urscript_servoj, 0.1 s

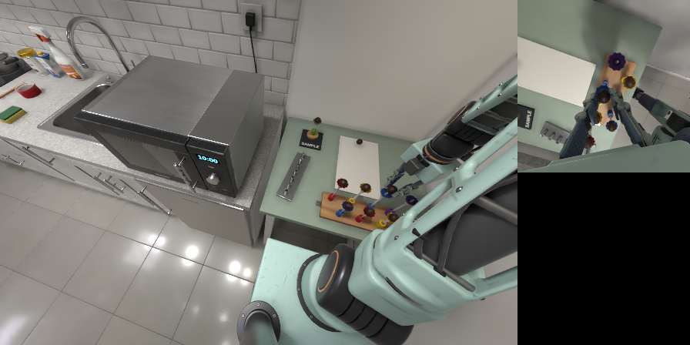R joints 14 15 -14 125 2 37 27, 378 -190 193, 4 -7 -100, -83 -56 0, 27. Torso joints 450. Camera -14 155 722, 51 15 -85, 29 -96 0
servoj([0.2503, 0.2606, -0.2450, 2.1768, 0.0382, 0.6450, 0.4632])
rq_move(205)
set_torso([0.450])

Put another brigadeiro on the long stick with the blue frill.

servoj([0.2543, 0.2840, -0.2401, 2.1896, 0.0487, 0.6086, 0.4564])
rq_move(212)
